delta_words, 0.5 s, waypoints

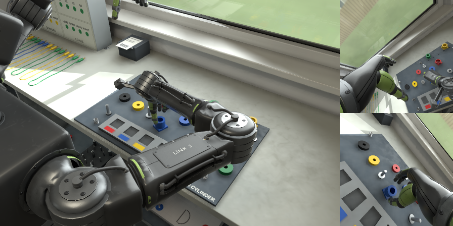R -55 640 743, -1 100 -1, 30 1 95, 51, tips 15 14 125, 24 80 126, 6 80 125, -10 40 66, -21 39 60. L -117 284 785, 0 100 0, -61 0 -79, 96, tips 15 12 123, 21 -106 124, 4 -106 125, -13 -107 122, -28 -104 102. Base. Camera 709, -2 65 76, 100 2 0

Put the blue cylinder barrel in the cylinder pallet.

R right 3 down 31 open 1t500500500i500500500m500500500r500500499l500500500 L right 0 B500500500
